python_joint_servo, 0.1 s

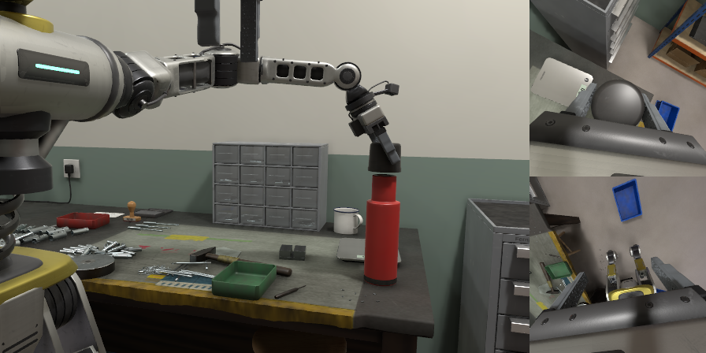R joints 129 15 -90 93 -52 97 -99, 341 0 1198, 0 0 -100, 0 -100 0, 110. L joints -38 106 30 72 102 -55 6, 501 601 1039, 48 13 -87, 26 -96 0, 71. Torso joints 424. Camera 520 -464 1112, -28 95 -12, 96 29 1
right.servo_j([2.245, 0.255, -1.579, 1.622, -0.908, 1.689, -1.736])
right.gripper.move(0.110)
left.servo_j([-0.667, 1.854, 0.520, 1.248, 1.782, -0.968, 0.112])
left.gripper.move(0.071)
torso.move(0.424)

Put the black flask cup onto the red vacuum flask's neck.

left.servo_j([-0.703, 1.848, 0.512, 1.256, 1.783, -0.922, 0.117])
left.gripper.move(0.061)
